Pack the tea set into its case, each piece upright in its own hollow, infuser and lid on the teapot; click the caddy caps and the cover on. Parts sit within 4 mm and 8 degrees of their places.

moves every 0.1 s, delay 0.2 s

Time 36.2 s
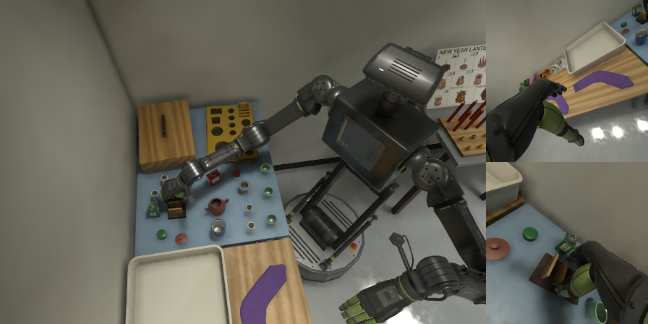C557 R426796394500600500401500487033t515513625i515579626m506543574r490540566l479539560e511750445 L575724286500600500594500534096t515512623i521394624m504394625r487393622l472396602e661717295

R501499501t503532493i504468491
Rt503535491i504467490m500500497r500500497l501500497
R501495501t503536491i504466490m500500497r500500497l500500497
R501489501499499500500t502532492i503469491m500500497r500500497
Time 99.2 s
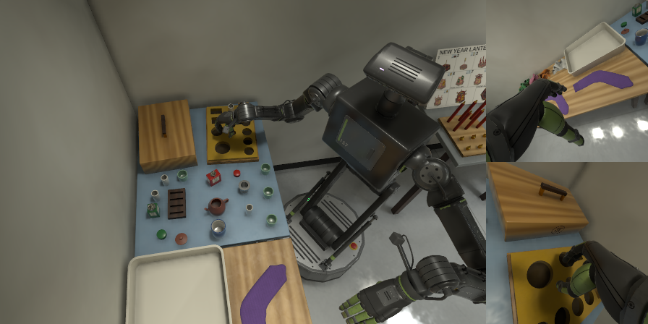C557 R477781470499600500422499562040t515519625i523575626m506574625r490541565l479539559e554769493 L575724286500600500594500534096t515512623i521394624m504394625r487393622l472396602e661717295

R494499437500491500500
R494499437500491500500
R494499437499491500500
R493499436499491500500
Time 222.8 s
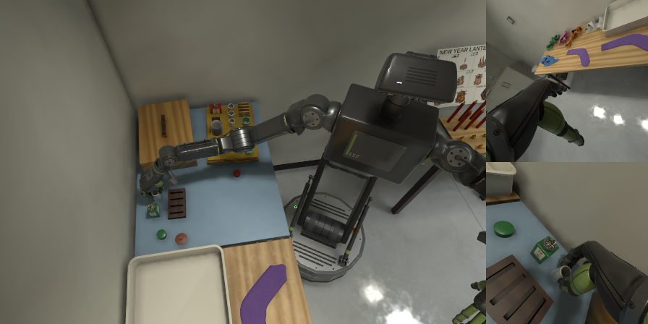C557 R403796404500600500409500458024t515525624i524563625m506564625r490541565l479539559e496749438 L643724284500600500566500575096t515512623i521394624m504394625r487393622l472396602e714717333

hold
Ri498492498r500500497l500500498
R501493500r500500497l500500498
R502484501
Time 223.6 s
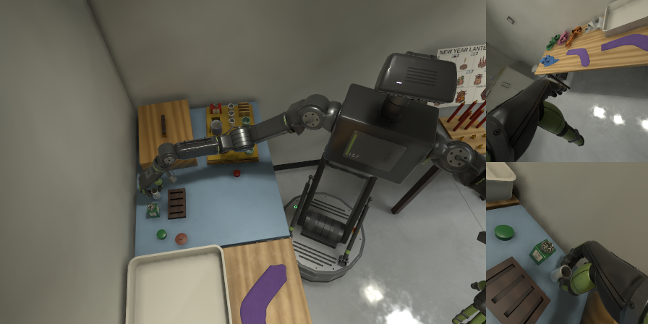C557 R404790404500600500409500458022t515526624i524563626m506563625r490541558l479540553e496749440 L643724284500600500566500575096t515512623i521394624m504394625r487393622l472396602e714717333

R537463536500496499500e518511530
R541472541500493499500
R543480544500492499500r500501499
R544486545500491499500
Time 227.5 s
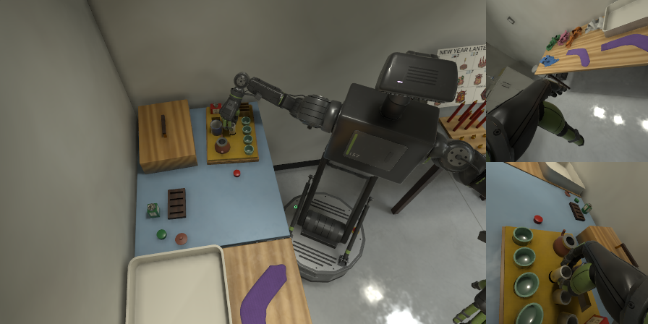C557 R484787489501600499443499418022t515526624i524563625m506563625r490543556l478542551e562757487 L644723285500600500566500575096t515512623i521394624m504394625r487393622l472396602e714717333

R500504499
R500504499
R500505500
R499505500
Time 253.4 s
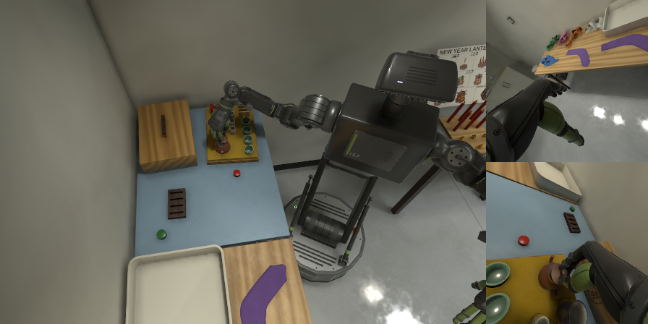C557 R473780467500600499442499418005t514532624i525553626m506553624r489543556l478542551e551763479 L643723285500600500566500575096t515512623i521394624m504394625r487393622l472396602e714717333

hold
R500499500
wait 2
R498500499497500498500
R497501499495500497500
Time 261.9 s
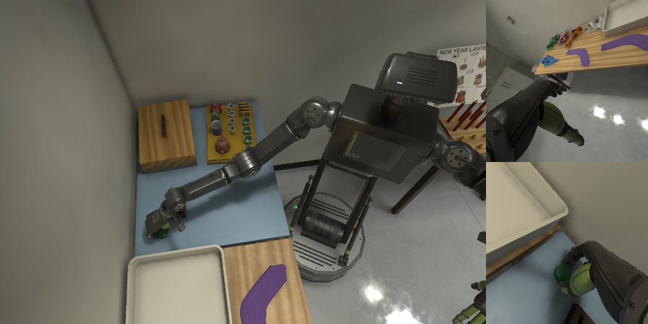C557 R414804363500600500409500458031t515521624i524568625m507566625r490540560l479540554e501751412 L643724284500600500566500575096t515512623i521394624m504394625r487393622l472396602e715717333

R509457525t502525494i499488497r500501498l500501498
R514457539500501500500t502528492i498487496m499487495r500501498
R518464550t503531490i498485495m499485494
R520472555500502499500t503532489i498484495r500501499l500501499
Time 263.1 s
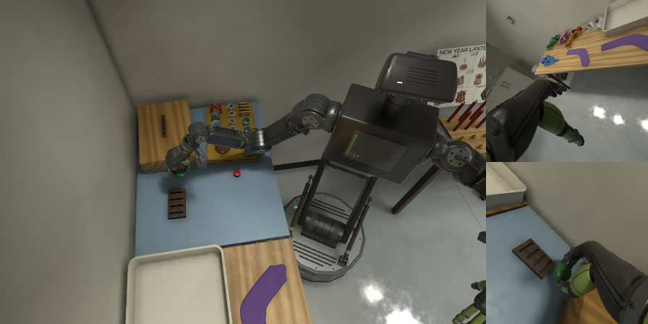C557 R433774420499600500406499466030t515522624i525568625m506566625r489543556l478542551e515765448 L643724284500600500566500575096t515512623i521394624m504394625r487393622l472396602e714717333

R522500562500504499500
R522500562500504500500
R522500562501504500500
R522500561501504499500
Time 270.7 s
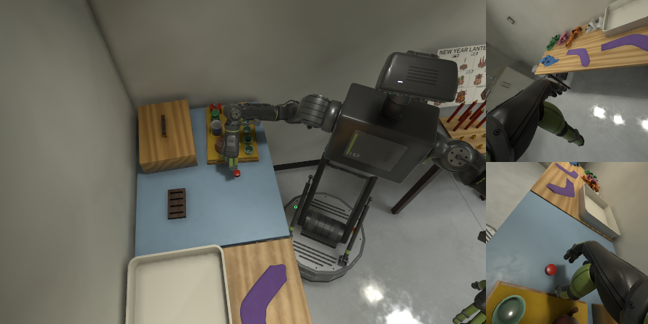C557 R489789438501600501491501400060t515509624i523584625m506584625r490540566l478539560e555761482 L643724285500600500566500575096t515512623i521394624m504394625r487393622l472396602e714717333

R501515499
R500507500
hold
hold
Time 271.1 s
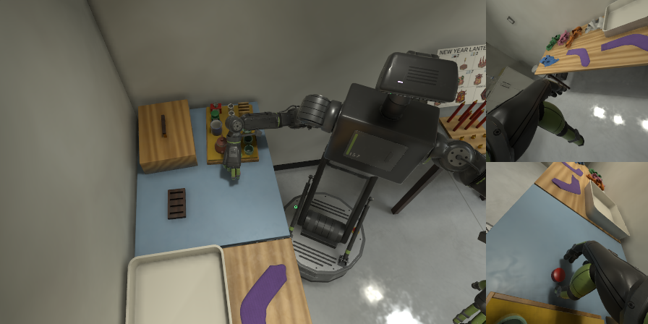C557 R490800434501600501491501400060t515509624i523584625m506584625r490540566l478539560e558763479 L644724285500600500566500575096t515512623i521394624m504394625r487393622l472396602e714717333

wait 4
R499500501
hold
hold
hold
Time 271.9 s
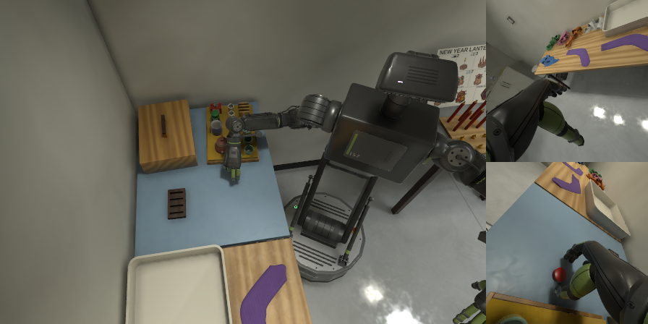C557 R490801434501600501491501400060t515509624i523584625m506584625r490540566l478539560e558763479 L644724285500600500566500575096t515512623i521394624m504394625r487393622l472396602e714717333

R500505501499500501500t500505500i500495500m500495500
R500511502
R500512501t500505500i500495500m500495500
R499509501t500504500i500495500m500495500
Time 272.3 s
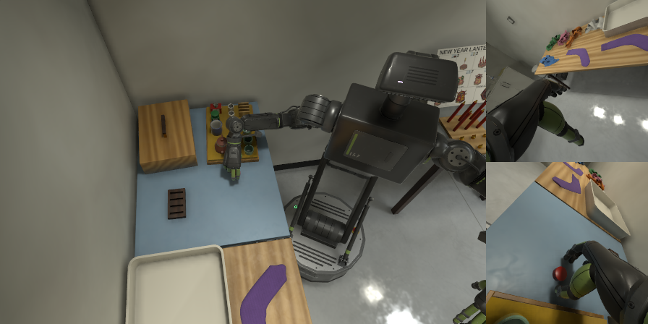C557 R490802435500600500491500400055t515511624i523582625m506582625r490540566l478539560e558764479 L644724285500600500566500575096t515512623i521394624m504394625r487393622l472396602e714717333

Rt500504500i500495500m500495500
R499501500t500504500i500495500m500495500
Rt500504500i500495500m500495500
R500500500t500504500i500495500m500495500
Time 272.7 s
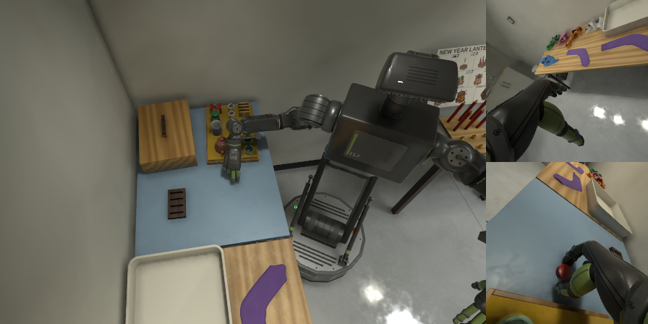C557 R490805435500600500491500400044t515516624i523575625m506575625r490540566l478539560e559764478 L644724285500600500566500575096t515512623i521394624m504394625r487393622l472396602e714717333

Rt500504500i500495500m500495500
Rt500504500i500495500m500495500
Rt500505500i500495500m500495500
Rt500505500i500495500m500495500
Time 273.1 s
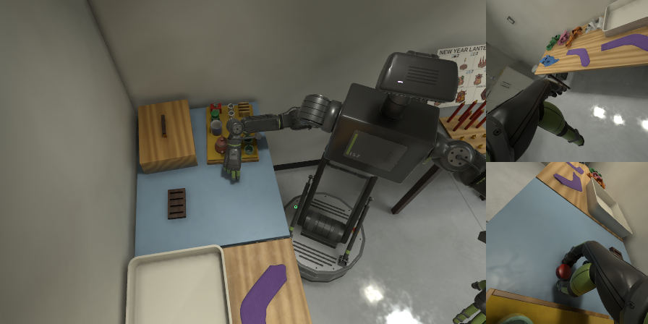C557 R490806435500600500491500400033t515521625i523569625m506569625r490540566l478539560e559764478 L644724285500600500566500575096t515512623i521394624m504394625r487393622l472396602e714717333

Rt499500500i500497500m500497500
Rt501512497i499495498m500495498r500500499l501500499
Rt502525492i499489496m499490495r500500497l501500497
Rt504534488i498485495m499486493
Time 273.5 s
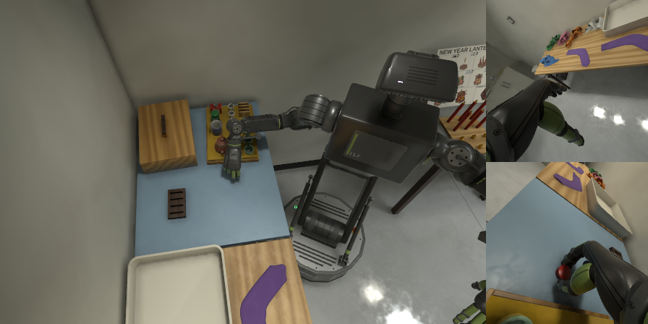C557 R490805435500600500491500400028t515522625i524566626m506566626r490540566l478539560e559764478 L644724285500600500566500575096t515512623i521394624m504394625r487393622l472396602e714717333

Ri498485495r500500497l501500497
Ri498483495m500484494r500500497l501501497
R499498500
R499493500r500500497l500500498
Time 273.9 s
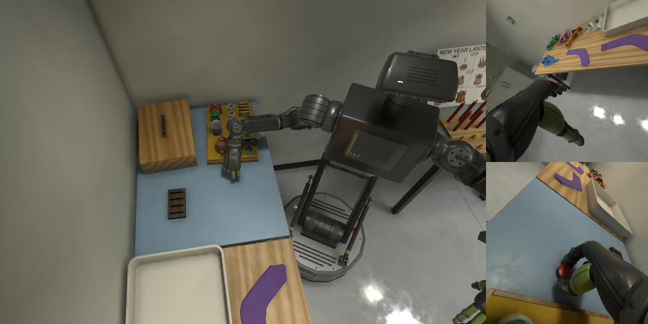C557 R490806435500600500491500400025t516526624i524566625m506565625r490540562l479539556e559764478 L644724285500600500566500575096t515512623i521394624m504394625r487393622l472396602e714717333

R499484500t503532488m499485493r500501497l500500498
R498470504e494496506
R497458510
R494453522500503500500r500501498l500501499
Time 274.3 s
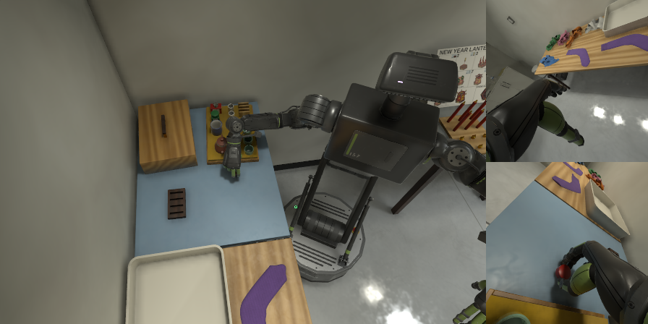C557 R490801435500600500491500400024t515525624i525564625m506565625r490541559l479540553e559763479 L644724285500600500566500575096t515512623i521394624m504394625r487393622l472396602e714717333

R490454534500508500500
R487464541499516500500
R487474544499522499500t505532488i496484494r500501499l500501499
R487483544500527499500
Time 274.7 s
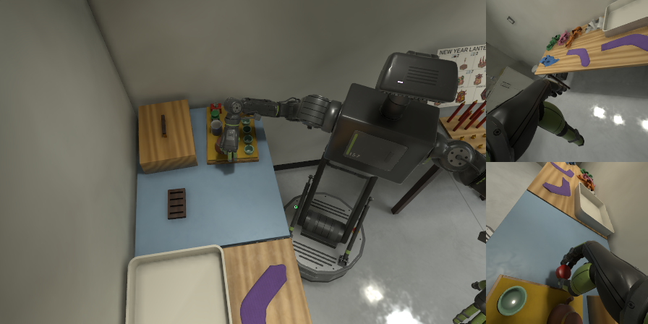C557 R486781446499600500483500401024t514526624i525564625m506565625r490542557l478541552e555758485 L644724285500600500566500575096t515512623i521394624m504394625r487393622l472396602e714717333

R487489543500529500500
R487493542500530500500e510501499
R488495541501531500500e508502498
R488497540501532500500
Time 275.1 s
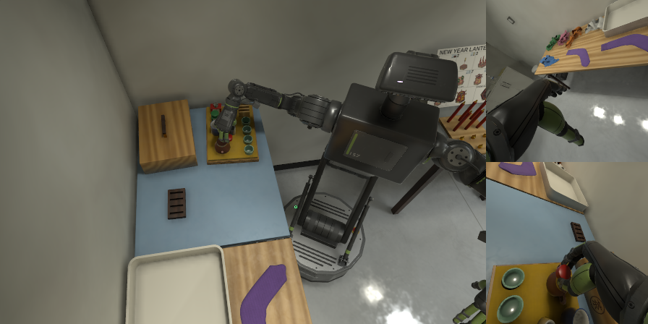C557 R480775465500600499446499416024t515525624i523565625m506565625r490542556l478541551e558755489 L644723285500600500566500575096t515512623i521394624m504394625r487393622l472396602e714717333

R488499539500532500500
R488499539500532500500
R488500539501531500500
R487500540501531500500
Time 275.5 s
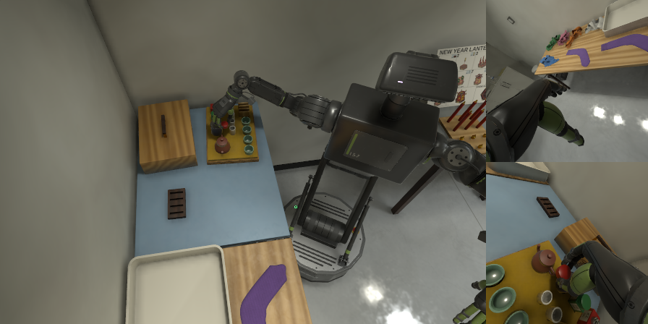C557 R475774482500600499413499450024t515525624i523565625m506565625r490542556l478541551e561756488 L644723285500600500566500575096t515512623i521394624m504394625r487393622l472396602e714717333

R487500541501531500500
R486500542501530500500e489502498
R486502543501529500500
R486505543501526500500
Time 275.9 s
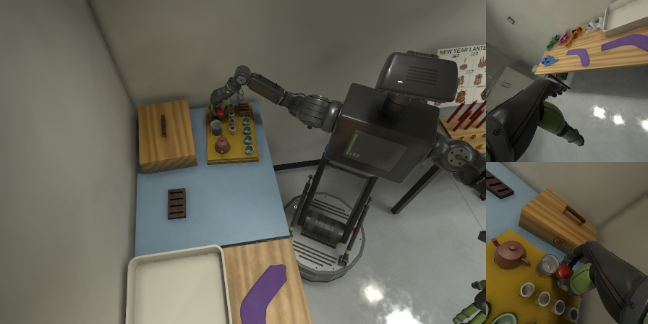C557 R470774500500600499400500494024t516525624i523565625m506565625r490542556l478541551e560756488 L644723285500600500566500575096t515512623i521394624m504394625r487393622l472396602e714717333

R487507541501522500500
R489512534501515500500
R491516525501508500500
R494515514
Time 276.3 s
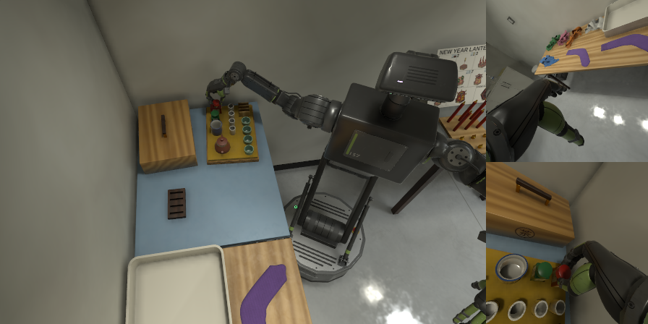C557 R464776518500600499405500530024t516525624i523565625m506565625r490542556l478541551e554756488 L643723285500600500566500575096t515512623i521394624m504394625r487393622l472396602e714717333

R498512504
R500506499
R500502499
hold
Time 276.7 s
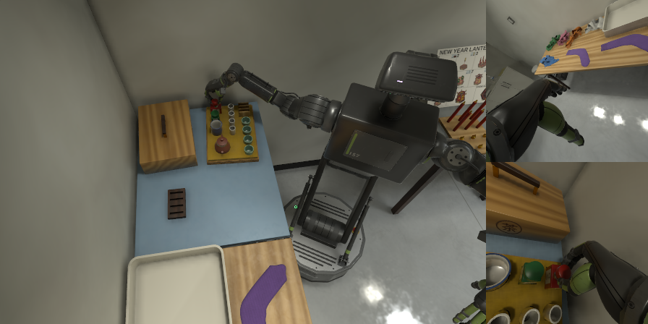C557 R462782524500600500406500534024t516525624i523565625m506565625r490542556l478541551e551755488 L643723285500600500566500575096t515512623i521394624m504394625r487393622l472396602e714717333

Rt503532488r499501499
hold
hold
hold
hold
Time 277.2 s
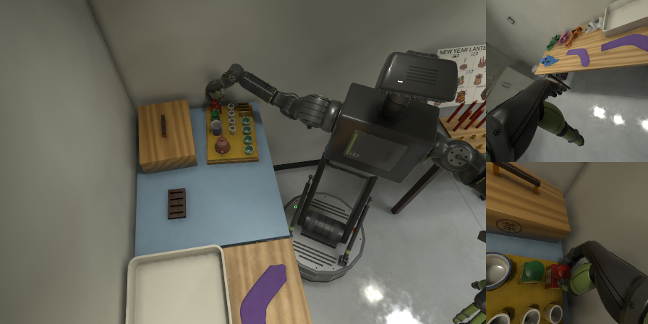C557 R462782524500600500406500534024t515525624i523565625m506565625r490543556l478541551e551756488 L644723285500600500566500575096t515512623i521394624m504394625r487393622l472396602e714717333

R500499498
hold
hold
R500499499
hold
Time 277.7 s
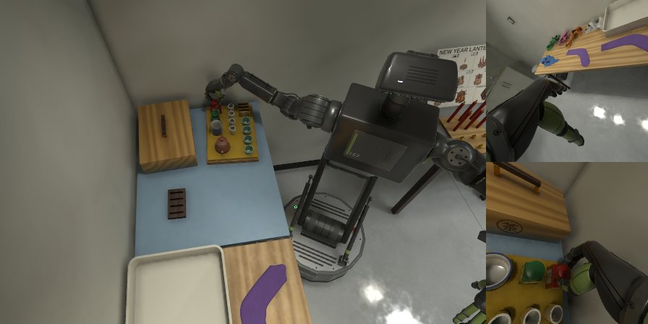C557 R462782524500600500406500534024t515525624i523565625m506565625r489543556l478541551e551756487 L643723285500600500566500575096t515512623i521394624m504394625r487393622l472396602e714717333

hold
R501501500
R502502501
R502503501
R500503500
R500504499
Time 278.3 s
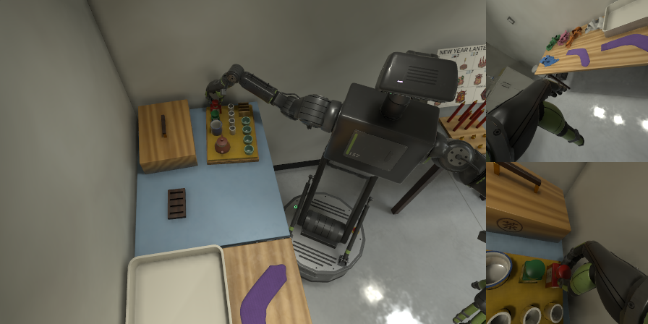C557 R463783524500600500406500534024t515525624i523565625m506565625r489543556l478541551e552756487 L643723285500600500566500575096t515512623i521394624m504394625r487393622l472396602e714717333

R500504499
R500505499
R500505499
R500505499
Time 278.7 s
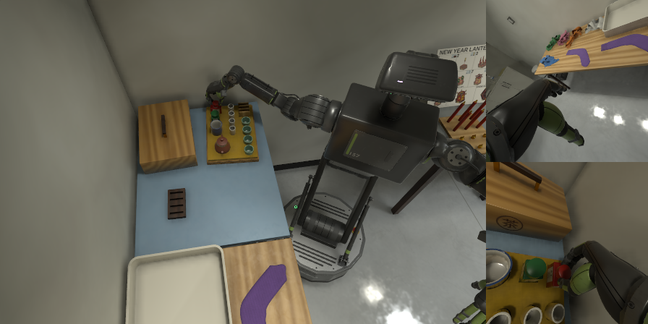C557 R463785524499600500406499534024t515525624i523565625m506565625r489543556l478541551e552757487 L643723285500600500566500575096t515512623i521394624m504394625r487393622l472396602e714717333

R500505499
R500505499
R500506499
R500508499
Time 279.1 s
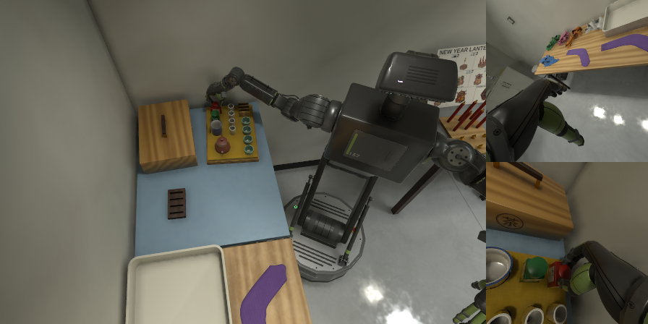C557 R463787524499600500406499534024t515525624i523565625m506565625r489543556l478541551e552757486 L644723285500600500566500575096t515512623i521394624m504394625r487393622l472396602e714717333

R500510499
R500512500
R500514499
R499501500500500499500
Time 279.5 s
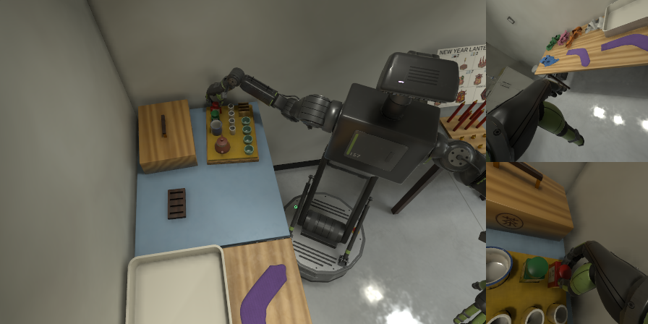C557 R463787524498600501406498534024t515525624i523564625m506565625r489543556l478541551e552757486 L644724285500600500566500575096t515512623i521394624m504394625r487393622l472396602e714717333

hold
R499502500
hold
hold
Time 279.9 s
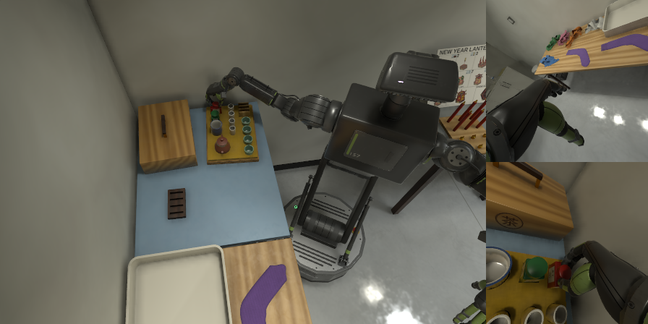C557 R462787524499600501406499534024t515525624i523564625m506565625r489543556l478541551e552757486 L643723285500600500566500575096t515512623i521394624m504394625r487393622l472396602e714717333

hold
R500502499t502517496i499492498m500492498
Rt501500500i500499500m500499500
Rt500498500i500502500m500502500
Rt500496500i500504500m500504500
R500501499t500492500i500510500m500510500r500499502l500499502
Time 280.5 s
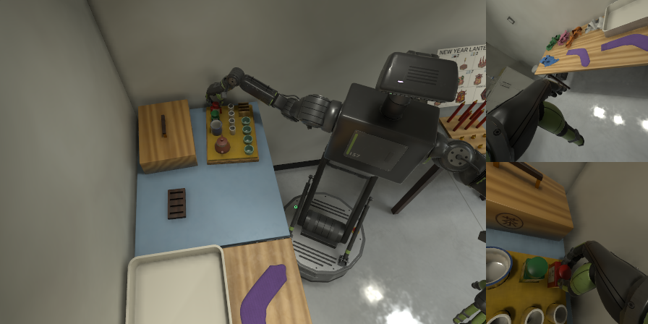C557 R463787524499600501406499534027t515524624i524565625m506566625r489543556l478541551e552757486 L644723285500600500566500575096t515512623i521394624m504394625r487393622l472396602e714717333

R500499499i500510500m500510500r501497503l500499504
R500493500t501492500i500506500m501506500r500498506l500499503
R499485499r500499504l501499505
R495473496t500501500
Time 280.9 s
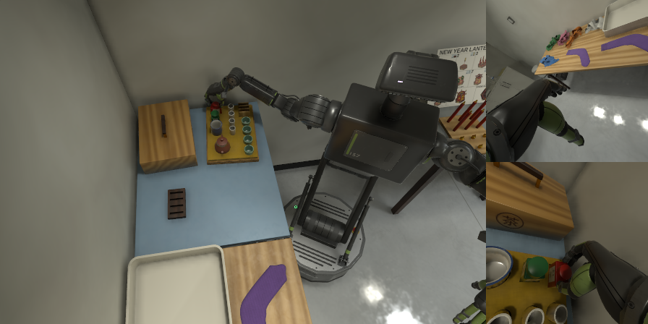C557 R463787524500600501406499534043t515517624i524575625m506576625r490541558l478540554e552757486 L644723285500600500566500575096t515512623i521394624m504394625r487393622l472396602e714717333

R489464491r500500502l501499504
R475463482500497500500t500503500r500500502
R463468473500493500500r500500502
R455478467500488499500r500500502
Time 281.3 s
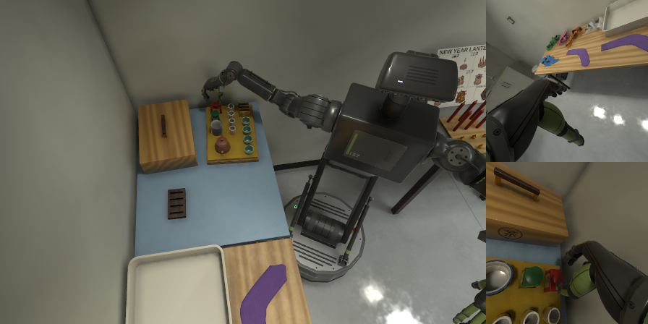C557 R459775522499600501406499534045t515516624i524576625m507576625r490540563l479539558e550754489 L644723285500600500566500575096t515512623i521394624m504394625r487393622l472396602e714717333

R453487465500486499500r500500502
R453493465499484500500r500500502
R453496466499483501500
R454498466500483500500
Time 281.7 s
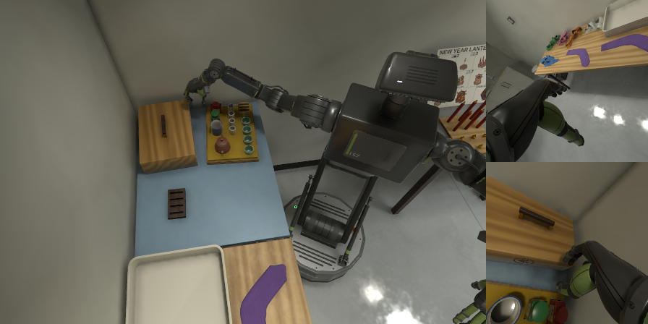C557 R440767507500600500401500516043t515518624i524576625m507576625r490540565l479539559e535748490 L643723285500600500566500575096t515512623i521394624m504394625r487393622l472396602e714717333

R454499466500484500500
R456499467500486501500
R461500470500488501500
R468502475500492501500
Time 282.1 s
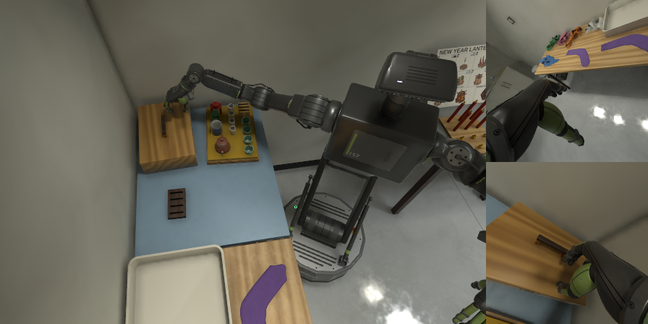C557 R421767493501600500400501492043t515518624i524576625m507576625r490540566l479539559e517740486 L643723285500600500566500575096t515512623i521394624m504394625r487393622l472396602e714717333

R475505481500495501500
R485507488
R493506494
R498503498
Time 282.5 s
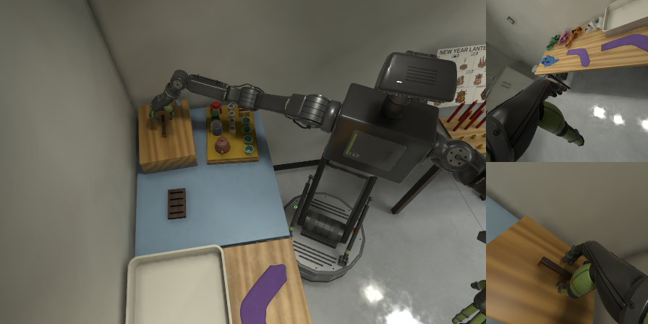C557 R407769483501600500402501480043t515518624i524576625m507576625r490540566l479539559e504733479 L643723285500600500566500575096t515512623i521394624m504394625r487393622l472396602e714717333

hold
hold
hold
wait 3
R502499500
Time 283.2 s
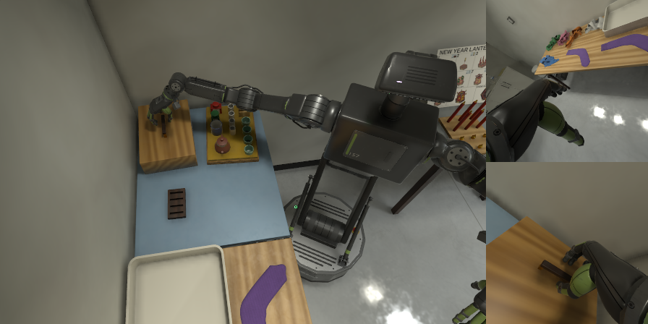C557 R406771482500600500402500481043t515518624i524576625m507576625r490540566l479539559e502733478 L643723285500600500566500575096t515512623i521394624m504394625r487393622l472396602e714717333

hold
R502498500
hold
hold
R500505501t500504500i500495500m500495500
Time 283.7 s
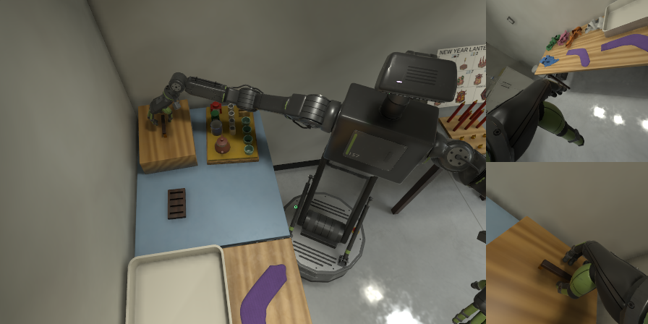C557 R406771482500600500402500481043t515518624i524576625m507576625r490540566l479539559e503733478 L643723285500600500566500575096t515512623i521394624m504394625r487393622l472396602e714717333

R499511502501499500500
R499512501t500504500i500495500m500495500
R500508500500500501500t500503500i500495500m500495500
R501504500t500503500i500495500m500495500
